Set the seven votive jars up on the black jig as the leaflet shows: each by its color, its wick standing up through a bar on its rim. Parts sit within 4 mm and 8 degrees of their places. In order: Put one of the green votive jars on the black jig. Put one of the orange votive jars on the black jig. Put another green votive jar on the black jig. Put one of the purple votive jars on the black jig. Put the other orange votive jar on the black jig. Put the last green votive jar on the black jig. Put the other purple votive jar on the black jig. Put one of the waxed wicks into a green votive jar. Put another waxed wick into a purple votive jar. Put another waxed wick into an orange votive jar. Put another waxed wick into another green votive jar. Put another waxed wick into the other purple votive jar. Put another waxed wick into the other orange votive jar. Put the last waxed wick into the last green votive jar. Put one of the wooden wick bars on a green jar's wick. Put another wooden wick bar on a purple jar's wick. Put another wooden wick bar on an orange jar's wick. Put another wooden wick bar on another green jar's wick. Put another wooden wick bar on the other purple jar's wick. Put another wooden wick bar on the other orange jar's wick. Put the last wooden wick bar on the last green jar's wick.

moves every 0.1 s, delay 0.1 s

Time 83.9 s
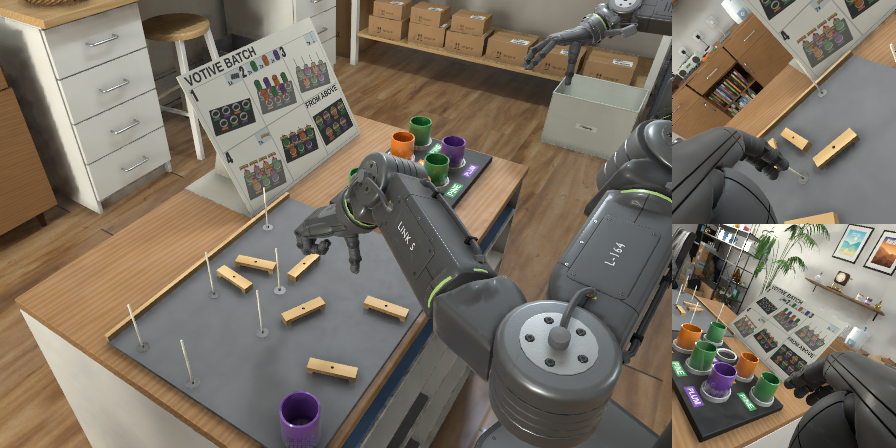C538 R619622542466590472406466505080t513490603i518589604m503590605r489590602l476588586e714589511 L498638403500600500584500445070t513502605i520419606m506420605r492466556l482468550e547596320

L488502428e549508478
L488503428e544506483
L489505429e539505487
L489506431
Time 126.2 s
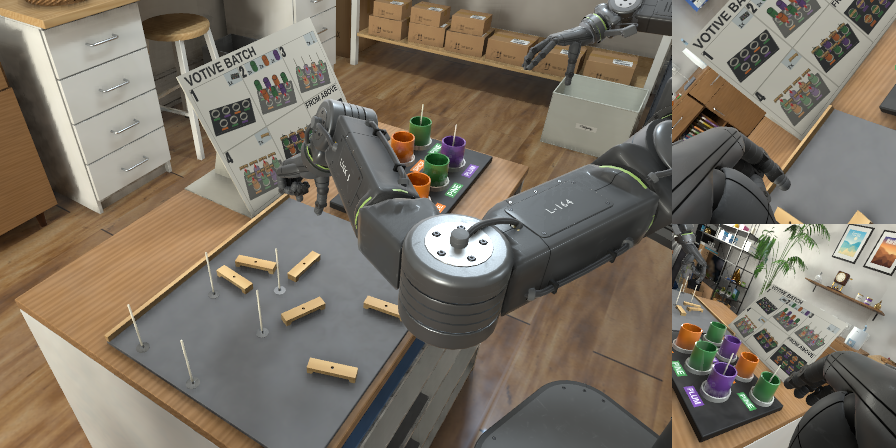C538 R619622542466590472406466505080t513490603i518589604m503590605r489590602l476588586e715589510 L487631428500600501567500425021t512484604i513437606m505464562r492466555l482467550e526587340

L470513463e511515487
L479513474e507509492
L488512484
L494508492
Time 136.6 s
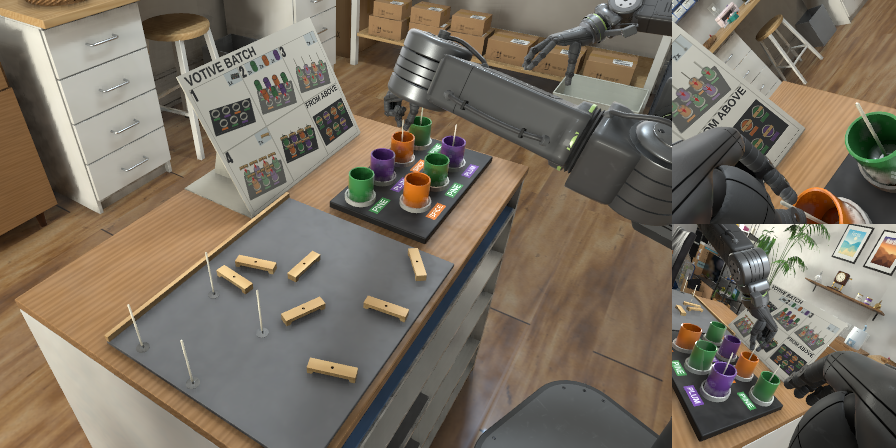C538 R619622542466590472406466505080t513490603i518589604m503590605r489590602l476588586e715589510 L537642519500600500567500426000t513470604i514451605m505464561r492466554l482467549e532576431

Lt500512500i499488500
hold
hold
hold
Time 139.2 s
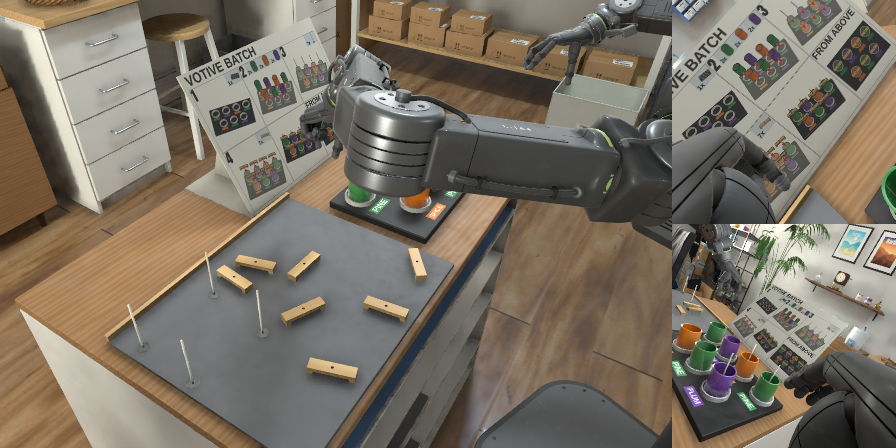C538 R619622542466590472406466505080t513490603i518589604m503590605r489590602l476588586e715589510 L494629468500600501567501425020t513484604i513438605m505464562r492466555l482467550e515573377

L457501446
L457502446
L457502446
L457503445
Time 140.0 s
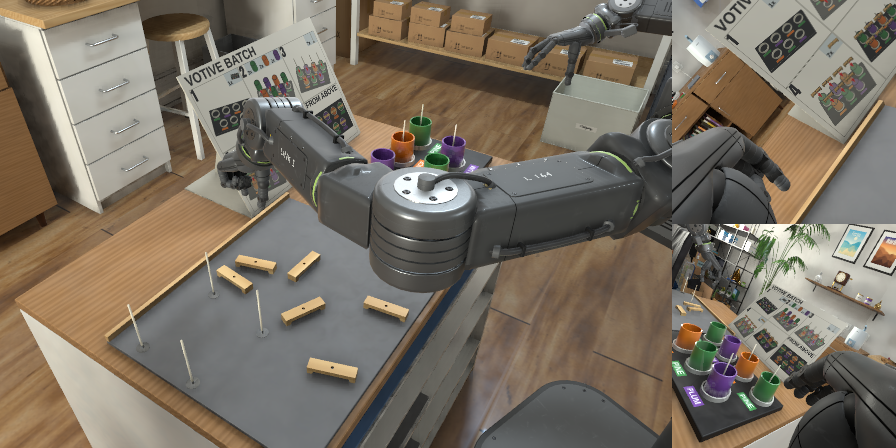C538 R619622542466590472406466505080t513490603i518589604m503590605r489590602l476588586e715589510 L464630432500600501567501425020t513484604i513438605m505464562r492466555l482467550e520582352

L462510452
L469511460
L477512470
L486511481
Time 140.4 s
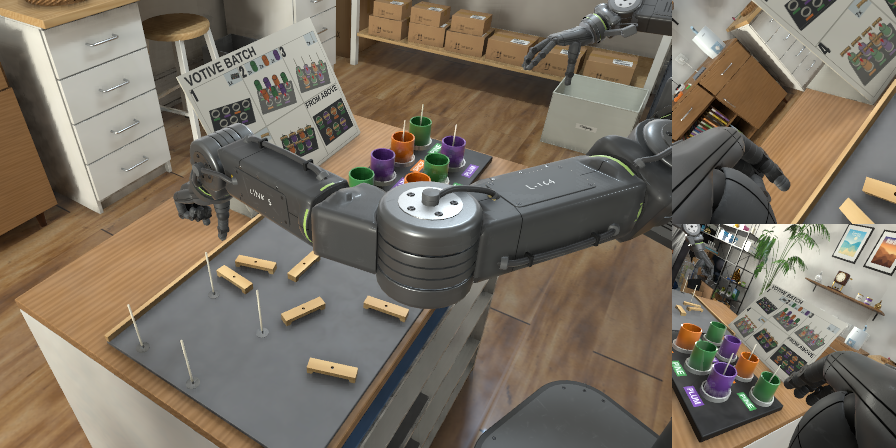C538 R619622542466590472406466505080t513490603i518589604m503590605r489590602l476588586e715589510 L451634417500600501567500425020t513484604i513438605m505464562r492466555l482467550e521584349

L493509489
L497505495
hold
hold
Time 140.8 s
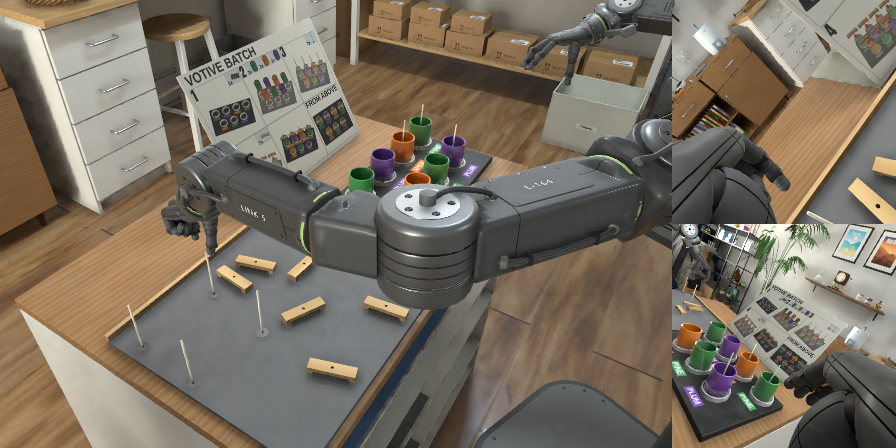C538 R619622542466590472406466505080t513490603i518589604m503590605r489590602l476588586e715589510 L448637413500600501567500425020t513484604i513438605m505464562r492466555l482467550e521584349

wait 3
L502499501
L503499501
L503499501
hold
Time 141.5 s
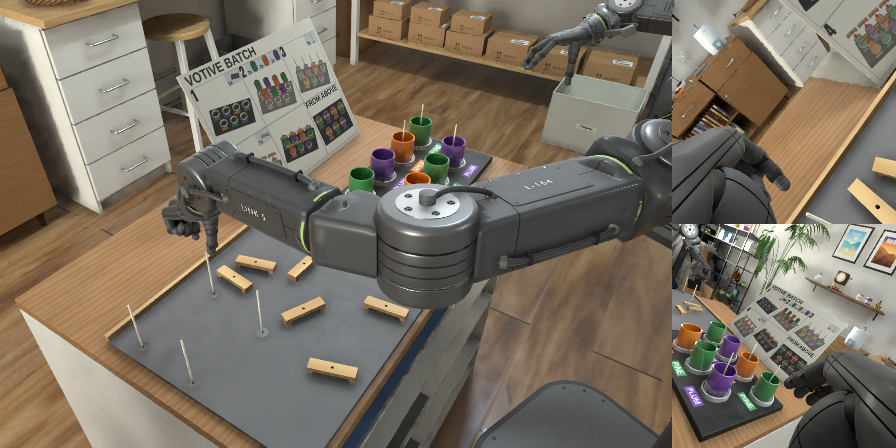C538 R619622542466590472406466505080t513490603i518589604m503590605r489590602l476588586e715589510 L448637413500600500567500425020t513484604i513438605m505464562r492466555l482467550e521584349

hold
hold
L501504499t500495500i500505500
L501510499t500494500
L501516499i500505500
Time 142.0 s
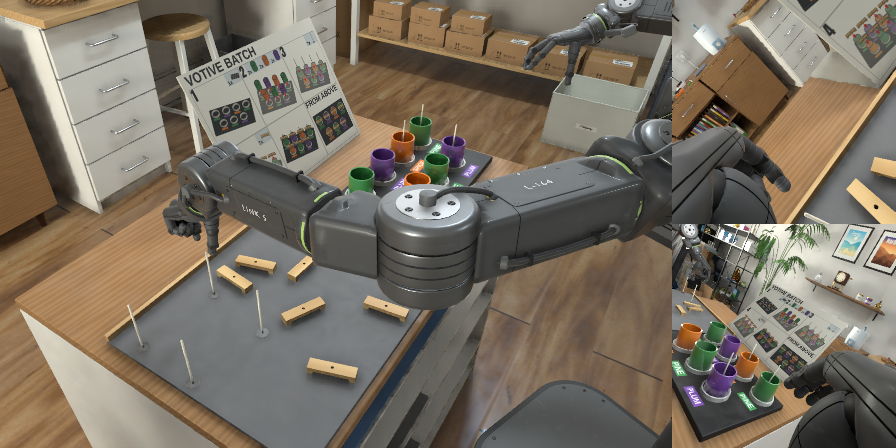C538 R619622542466590472406466505080t513490603i518589604m503590605r489590602l476588586e715589510 L449638413500600500567500426017t513481604i513440605m505464562r492466555l482467550e521584349

L500519499t500495500i500505500
L500517499t500498500i500503500
L501513499
Lt500499500i500502500
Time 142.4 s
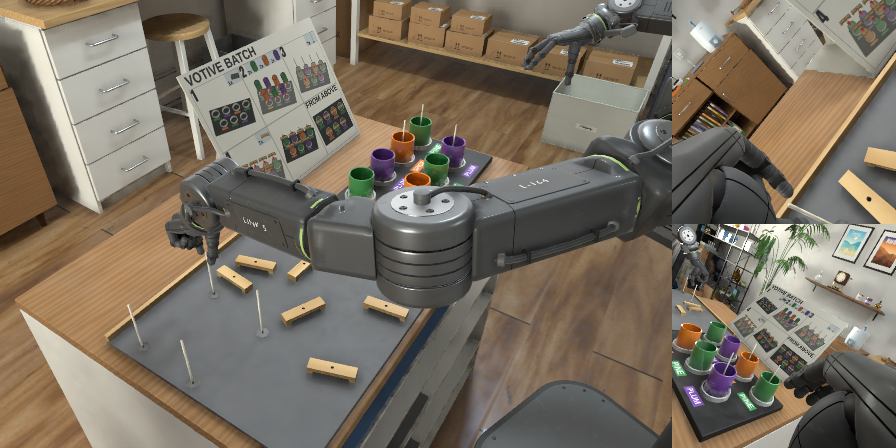C538 R619622542466590472406466505080t513490603i518589604m503590605r489590602l476588586e715589510 L448644413500600500567500425009t513476604i513445605m505464562r492466555l482467550e521585350

hold
Li500502500r500500499
Lt500499500i500501500r500500501
Lt500499500
Lr500500501
Lt500495500i501506500
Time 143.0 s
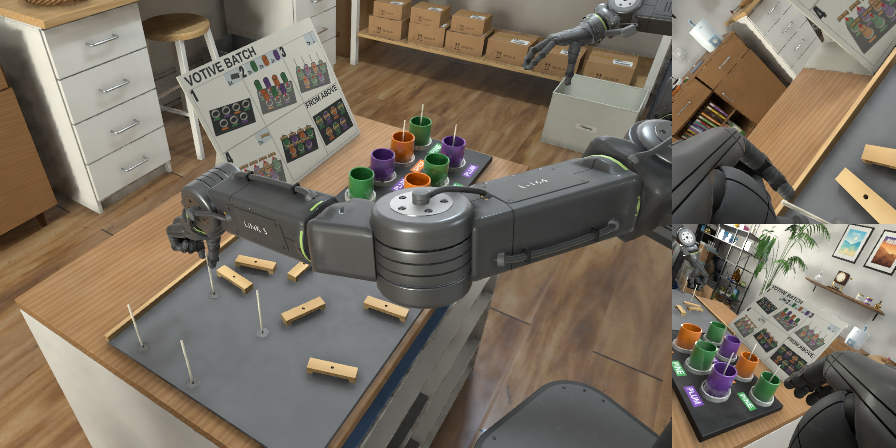C538 R619622542466590472406466505080t513490603i518589604m503590605r489590602l476588586e715589510 L449645413500600500567500425007t513475605i513447606m505464562r492466556l482467550e521586350

L501499500
Lt500495500i501506500
Lt500495500i501506500
Lt500495500i501505499
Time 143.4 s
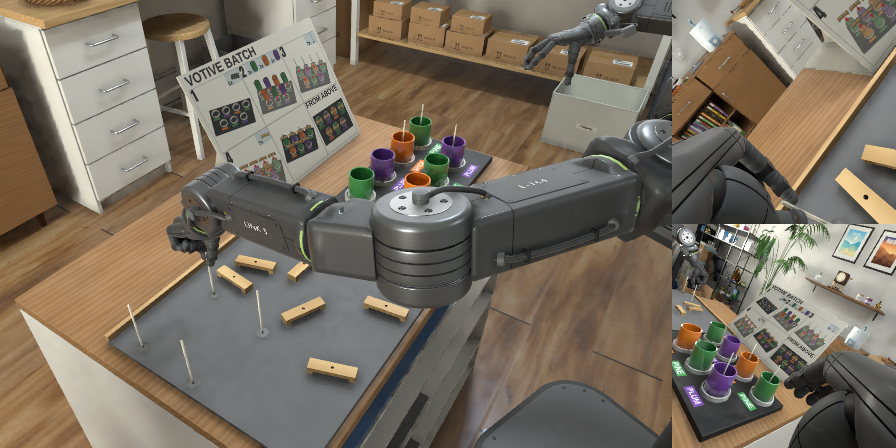C538 R619622542466590472406466505080t513490603i518589604m503590605r489590602l476588586e715589510 L449645413500600500567500426000t513470605i514453606m505464562r492466556l482467550e521586350

Lt500495500i500504499
Lt500498499r500500499
hold
Lt500499499m500500499l501500499
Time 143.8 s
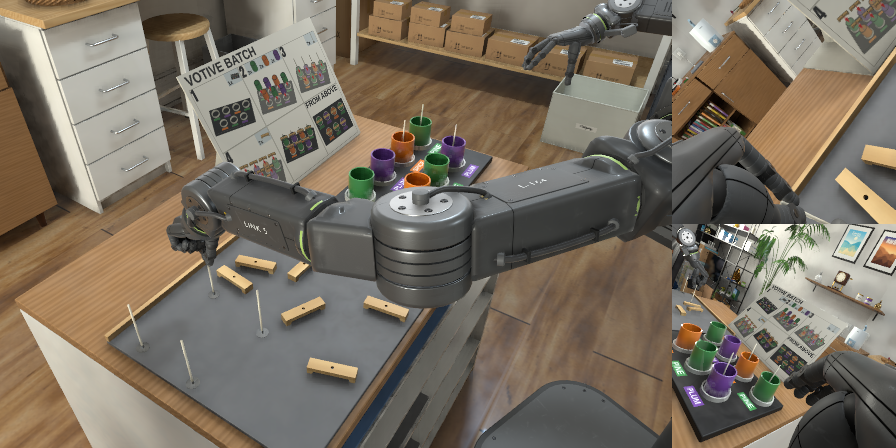C538 R619622542466590472406466505080t513490603i518589604m503590605r489590602l476588586e715589510 L449645413500600500567500426000t513468605i514455606m505464562r492466555l482467550e521585350

Lr500500499
hold
hold
L501495499
L501490499
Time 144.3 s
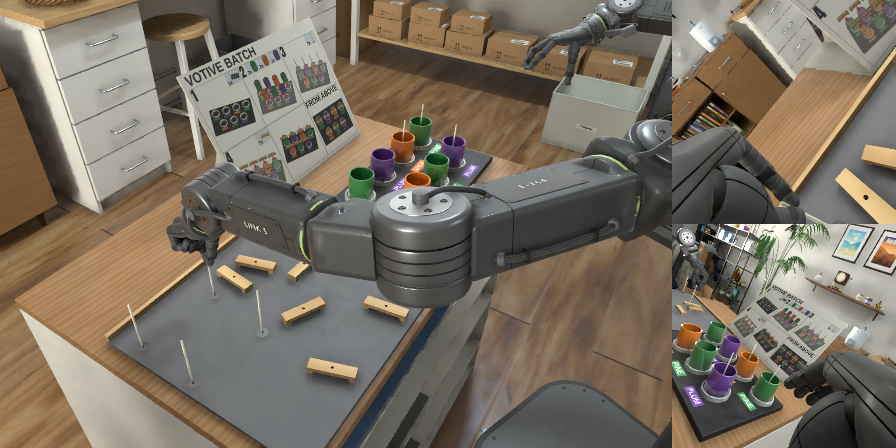C538 R619622542466590472406466505080t513490603i518589604m503590605r489590602l476588586e715589510 L449645413500600500567500426000t513469605i514456606m505464561r492466554l482467549e521586350

L501481500
L503473501
L509470507
L518471514
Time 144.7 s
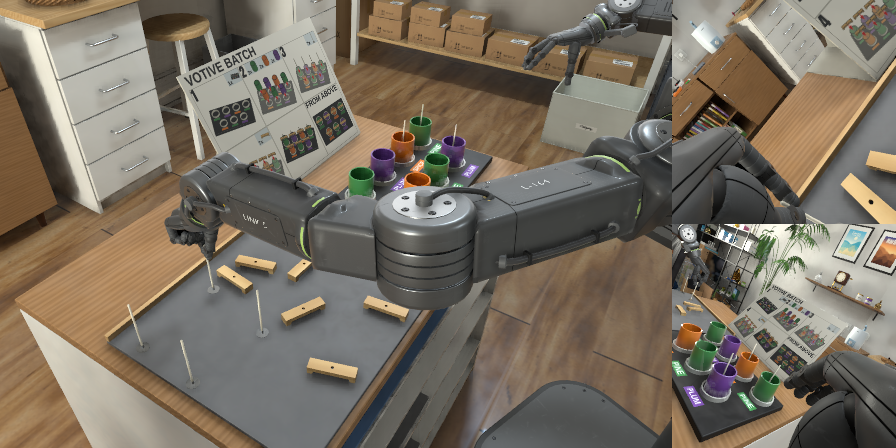C538 R619622542466590472406466505080t513490603i518589604m503590605r489590602l476588586e715589510 L449640413500600500567501426000t513469605i514456606m505464561r492466554l482467549e521585349

L532475525499500500500
L543479534
L551483540
L555487543
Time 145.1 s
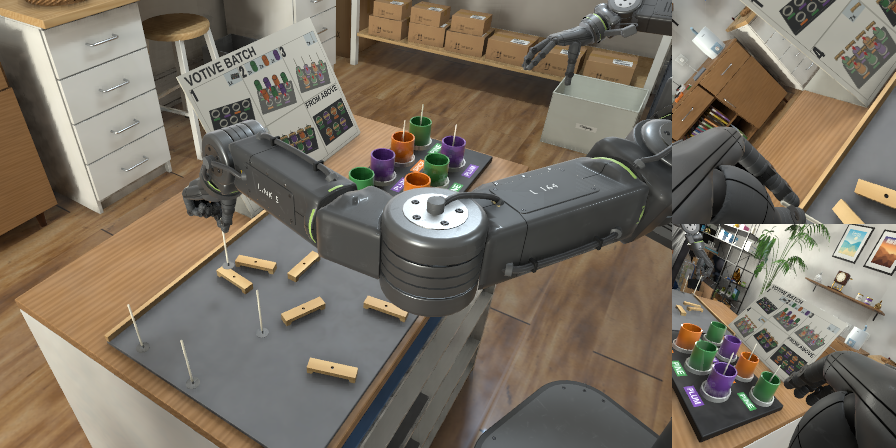C538 R619622542466590472406466505080t513490603i518589604m503590605r489590602l476588586e715589510 L457632420500600500567500426000t513469605i514456606m505464561r492466554l482467549e522584347

L556490545
L556492545
L557493545
L557494545e491489523
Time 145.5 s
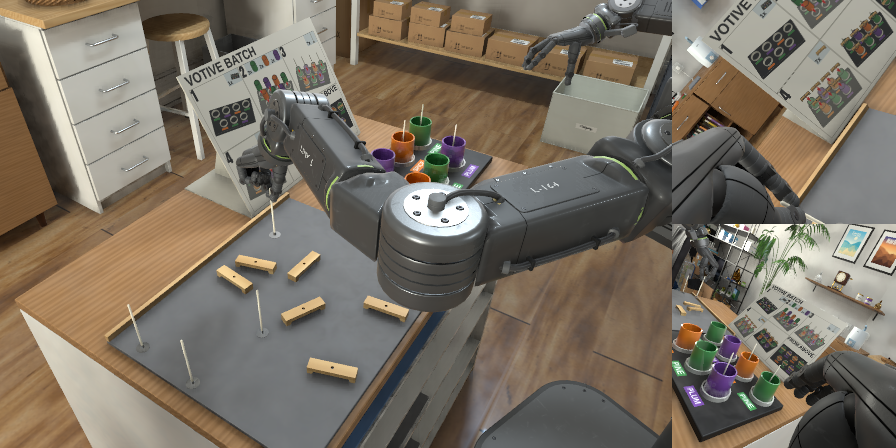C538 R619622542466590472406466505080t513490603i518589604m503590605r489590602l476588586e715589511 L476628435499600499567500426000t513469605i514456606m505464561r492466554l482467549e521584349

L557495545e489487528
L556495545e488486535
L556496544e489485538
L556497544
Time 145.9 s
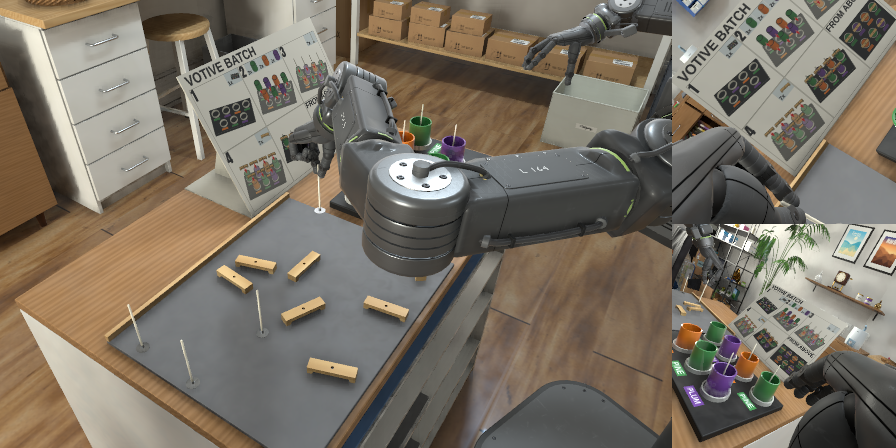C538 R619622542466590472406466505080t513490603i518589604m503590605r489590602l476588586e715589510 L495626450499600499567500426000t513469605i514456606m505464561r492466554l482467549e518580357

L556497544
L557497545
L557498545
L557499544
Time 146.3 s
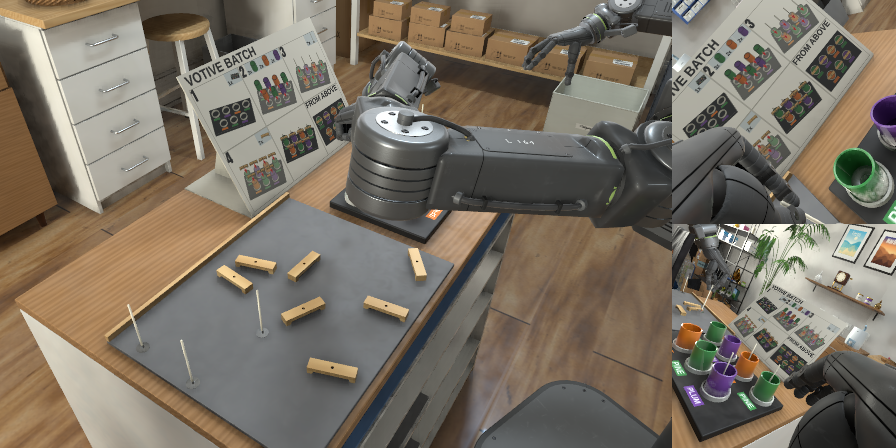C538 R619622542466590472406466505080t513490603i518589604m503590605r489590602l476588586e715589510 L513625465499600499567500426000t513469605i514456606m505464561r492466554l482467549e515575373

L556498544e506481564
L556499544e514471567
L554498543e521468567
L551499540501500500500e525472562
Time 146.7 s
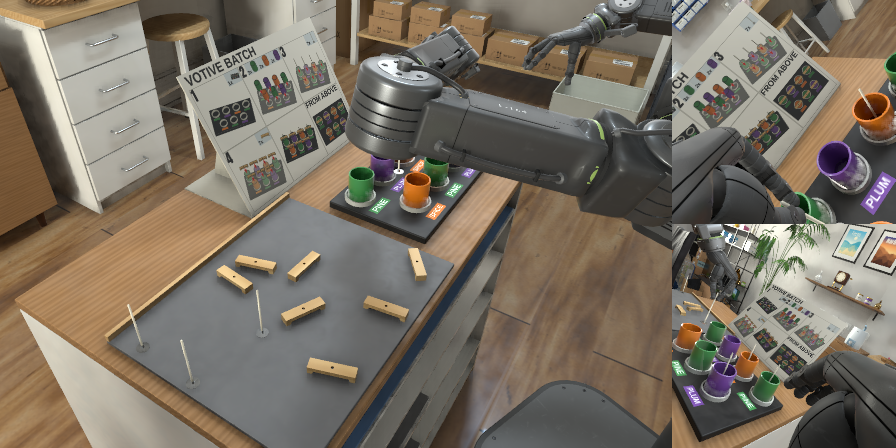C538 R619622542466590472406466505080t513490603i518589604m503590605r489590602l476588586e715589510 L533625481500600499567500426000t513469605i514456606m505464561r492466554l482467549e517569395

L543499533e525476550
L534499526e522484540
L524499517e516491527
L515499511
